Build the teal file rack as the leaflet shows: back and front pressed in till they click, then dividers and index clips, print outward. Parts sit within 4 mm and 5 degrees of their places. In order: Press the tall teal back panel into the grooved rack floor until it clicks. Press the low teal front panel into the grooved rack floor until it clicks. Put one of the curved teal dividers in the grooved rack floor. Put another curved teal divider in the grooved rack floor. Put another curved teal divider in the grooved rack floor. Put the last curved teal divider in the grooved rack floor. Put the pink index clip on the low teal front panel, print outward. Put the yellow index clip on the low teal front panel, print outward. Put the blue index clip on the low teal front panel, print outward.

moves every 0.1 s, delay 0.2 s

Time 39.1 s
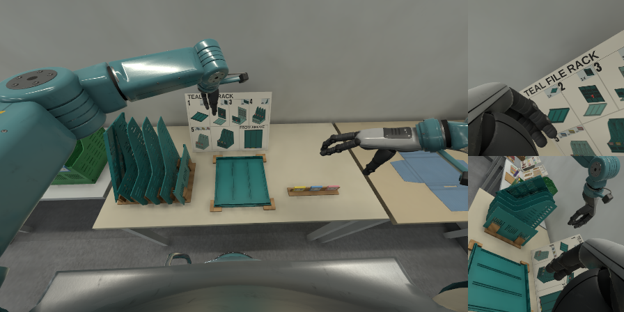C553 R576587309485598510412482545096t515488623i521606624m504606625e629574236 L479587368501600501545500411026t515474624i521433625m504432625e429539304

L459489486499480502500e478492493
L459493484500480502500
L459497482500480502500
L460500480500481502500e478491491
L459503479500481502500e479479489
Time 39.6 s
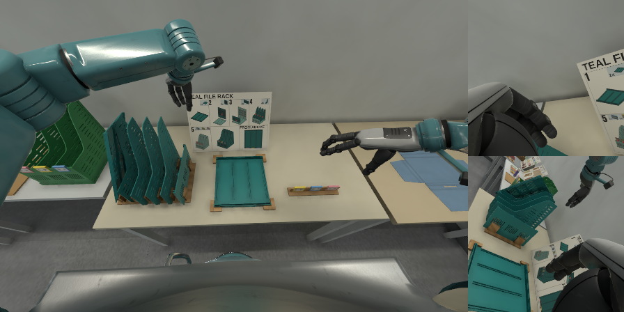C553 R576587309485598510412482545096t515488623i521606624m504606625e628574236 L458580362499600501573502432026t515474624i521433625m504432625e418533300

L459504478500480502500e479476487
Re500499501 L459504478500480502500e482477487
L459505478500480502500e483479486
L459504479500480502500e483484486
L460504479500480502500e485487487
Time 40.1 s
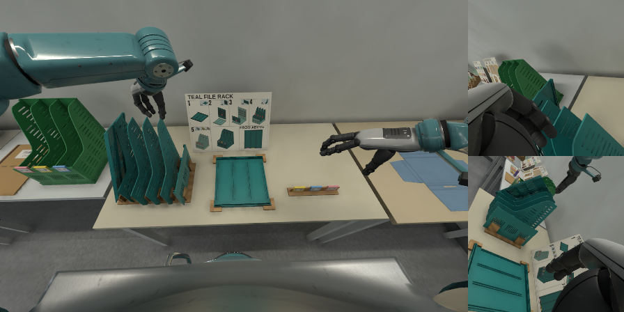C553 R576587309485598510412482545096t515488623i521606624m504606625e628574237 L437581351495600502592505461026t515474624i521433625m504432625e406525295

L461504479500481502500e485490487
L463504480500483501500e483497487
L472503485500487501500e485501489
L481502490500491501500e492501494
L491501496500495501500e497501498
